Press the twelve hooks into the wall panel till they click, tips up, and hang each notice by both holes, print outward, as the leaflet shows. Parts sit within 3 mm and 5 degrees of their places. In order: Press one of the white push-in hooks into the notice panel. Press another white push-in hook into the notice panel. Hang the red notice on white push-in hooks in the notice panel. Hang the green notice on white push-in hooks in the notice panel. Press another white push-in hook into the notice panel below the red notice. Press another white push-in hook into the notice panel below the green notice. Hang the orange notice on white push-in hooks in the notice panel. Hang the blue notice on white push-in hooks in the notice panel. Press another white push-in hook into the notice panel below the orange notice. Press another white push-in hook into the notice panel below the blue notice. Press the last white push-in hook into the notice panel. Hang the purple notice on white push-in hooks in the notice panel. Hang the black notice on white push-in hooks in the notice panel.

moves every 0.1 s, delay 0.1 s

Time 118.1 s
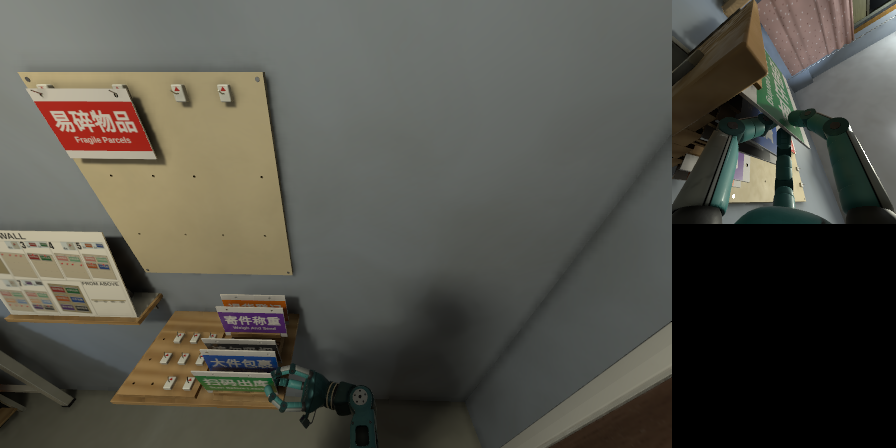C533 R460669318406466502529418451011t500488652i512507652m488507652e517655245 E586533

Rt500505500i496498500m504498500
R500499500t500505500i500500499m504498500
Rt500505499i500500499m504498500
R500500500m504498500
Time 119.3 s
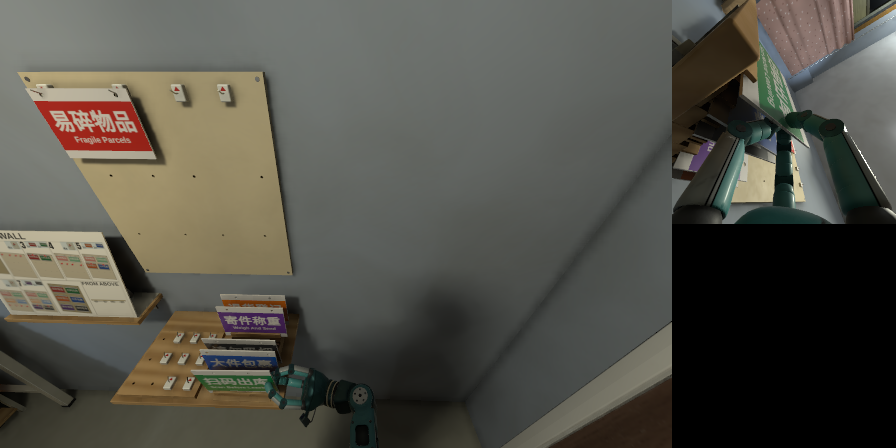C533 R460666318406466502529418451000t500494652i509505652m495503651e517655244 E586533

R500455503500499501500
R500449503499499501500
R500446503498500501500
R500445500498500501500
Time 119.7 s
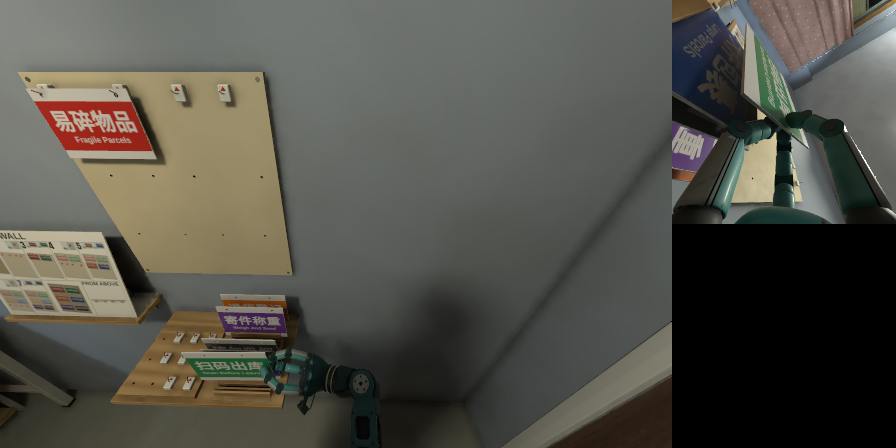C533 R460646319406466502529417452000t500494652i509505652m495503651e517655244 E586533

R500445499498500501500
R501446505497500501500t500524484i471484477m527485477
R500447513496499502500t500522485i473484479m525486479
R500448519495498502500
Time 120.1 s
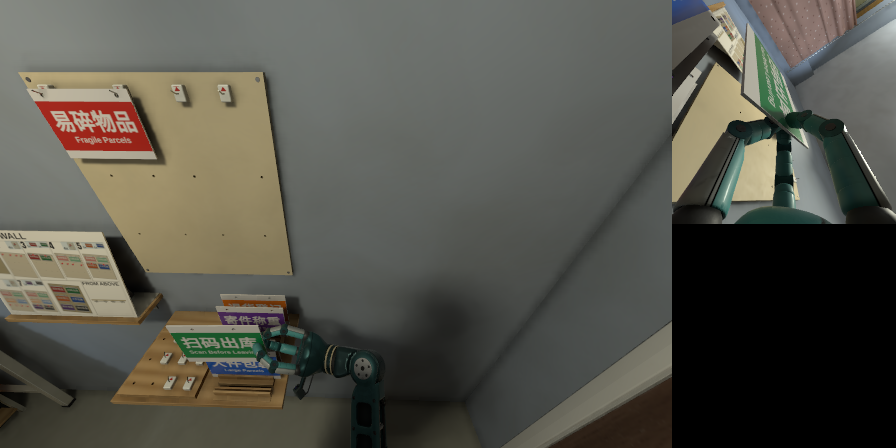C533 R460622321406466504529415455000t500494652i509505652m495503651e517654249 E586533

R500449521495498502500
R500449521495499502500
R499448520495499502500
R499448519494499502500
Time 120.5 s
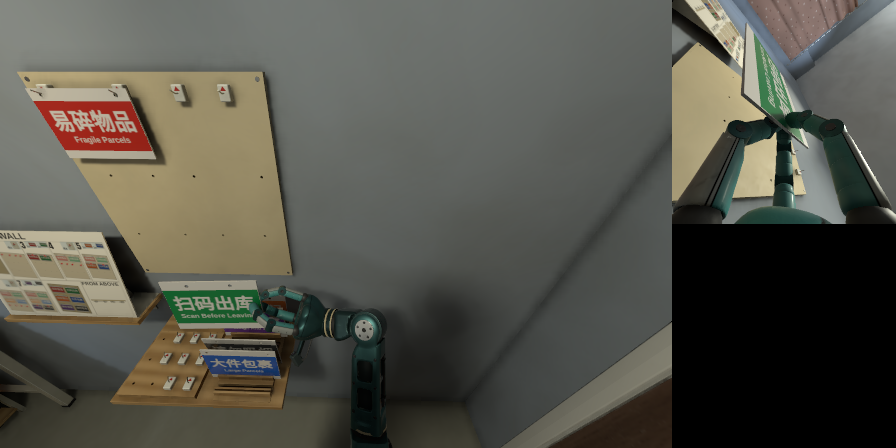C533 R460599330407464505532413463000t500494652i509505652m495503651e518648267 E586533

R500448519494499501500
R500448519494499501500
R500448518494500501500
R499448517494500501500
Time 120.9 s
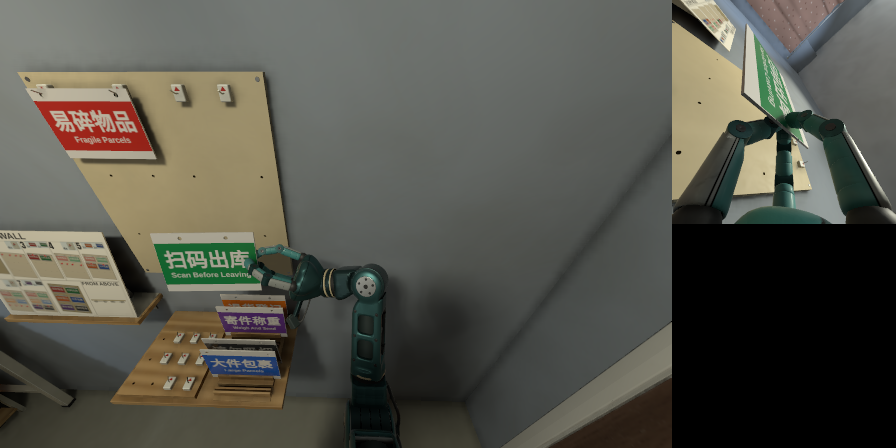C533 R460576338407463507534410472000t500494652i509505652m495503651e518635286 E586533

R499447516493500501500
R500447515493501501500
R500446514493501501500
R500446514493501501500
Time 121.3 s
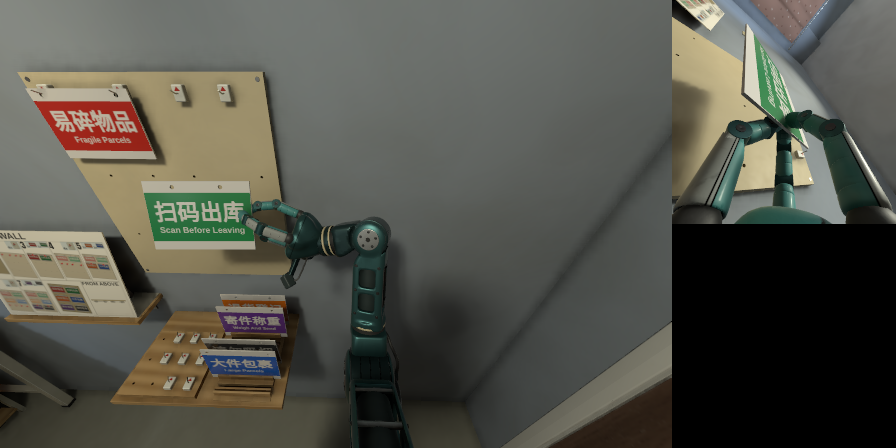C533 R460556344408463510534408480000t500494652i509505652m495503651e518618301 E586533

R499446513493501501500
R499446513493501501500
R500447513493501501500
R500450514493502501500
